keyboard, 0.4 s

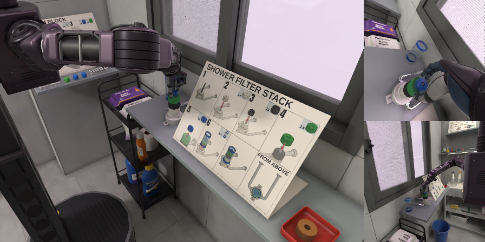R -34 454 828, 0 100 -1, 27 1 96, 41, tips 13 13 104, 20 66 105, 5 66 105, -8 34 55, -18 33 50. Base. Camera 587, 0 58 81, 100 1 0

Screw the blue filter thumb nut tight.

> d1 q31
